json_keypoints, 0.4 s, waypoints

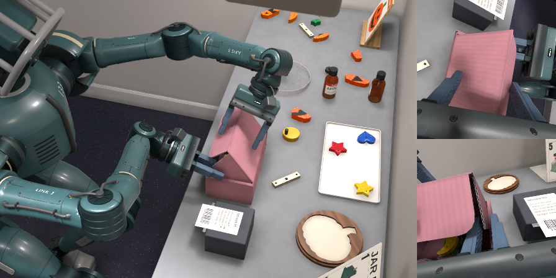R 523 40 94, 94 2 -35, 3 -100 2, 16. L 551 125 140, -30 -44 -85, -94 1 33, 81. Base. Camera 720 -854 1127, -17 68 -71, 97 25 1
{"right": {"points": [410.7, 38.0, 135.7, 522.6, 58.1, 93.5, 523.7, 22.2, 94.3]}, "left": {"points": [586.9, 177.8, 241.9, 503.2, 125.7, 156.8, 598.8, 125.2, 123.4]}, "base": [0.0, 0.0, 0.000]}

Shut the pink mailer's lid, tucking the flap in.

{"right": {"points": [397.4, 39.3, 138.8, 508.3, 58.5, 93.5, 509.0, 22.6, 94.3]}, "left": {"points": [587.2, 177.6, 240.6, 504.7, 125.5, 154.6, 600.0, 125.1, 122.3]}, "base": [0.1, 0.0, 0.000]}
